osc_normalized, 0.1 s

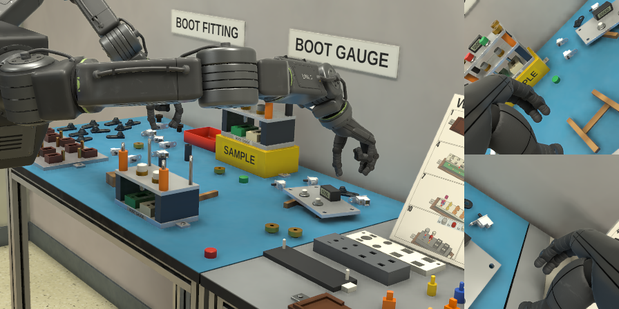R 682 -301 122, 0 0 -100, 98 -19 0, 42, tips 13 12 104, 20 66 106, 5 67 106, -8 34 55, -18 33 50. L 459 61 159, 0 0 -100, -100 -2 0, 34, tips 13 -16 104, 20 -62 105, 5 -63 105, -8 -34 55, -18 -33 50. Base. Camera -338 -1383 549, 54 80 -27, 83 -55 4

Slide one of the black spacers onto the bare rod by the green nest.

[0.000, 0.000, 0.000, 0.000, 0.000, 0.000, -0.05, 0.000, 0.000, 0.000, 0.000, 0.000, 0.000, 0.000, 0.000, 0.000, 0.000, 0.000, 0.000, 0.000, 0.000, 0.000, 0.071, 0.132, -0.059, -0.004, 0.003, -0.003, 0.16, 0.000, 0.000, 0.000, 0.000, 0.000, 0.000, 0.000, 0.000, 0.000, 0.000, 0.000, 0.000, 0.000, 0.000, 0.000, 0.000, 0.000, 0.000]
